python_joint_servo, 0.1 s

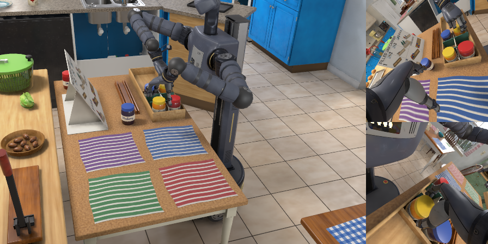R joints 108 39 -106 134 108 -41 -18, 292 -14 101, 0 0 -100, -26 97 0, 74, tips 15 2 125, 24 91 126, 6 91 125, -10 40 65, -22 39 57. L joints 81 75 -57 104 117 -85 -37, 450 320 213, 0 0 -100, -35 94 0, 96, tips 15 12 123, 21 -106 124, 4 -106 125, -13 -107 122, -28 -104 102. Torso joints 583. Base. Camera 1034 1752 1035, -37 -77 -52, -91 41 5
right.servo_j([1.886, 0.672, -1.847, 2.341, 1.890, -0.718, -0.315])
right.gripper.move(0.074)
right.move_thumb(0.015, 0.002, 0.125)
right.move_index(0.024, 0.091, 0.126)
right.move_middle(0.006, 0.091, 0.125)
right.move_ring(-0.010, 0.040, 0.065)
right.move_little(-0.022, 0.039, 0.057)
left.servo_j([1.420, 1.314, -0.996, 1.808, 2.046, -1.489, -0.647])
left.gripper.move(0.096)
left.move_thumb(0.015, 0.012, 0.123)
left.move_index(0.021, -0.106, 0.124)
left.move_middle(0.004, -0.106, 0.125)
left.move_ring(-0.013, -0.107, 0.122)
left.move_little(-0.028, -0.104, 0.102)
torso.move(0.583)
base.move(0.000, 0.000, 0.000)

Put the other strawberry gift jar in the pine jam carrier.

right.servo_j([1.891, 0.674, -1.837, 2.340, 1.903, -0.726, -0.317])
right.move_index(0.024, 0.092, 0.126)
right.move_middle(0.006, 0.092, 0.125)
right.move_little(-0.021, 0.039, 0.059)
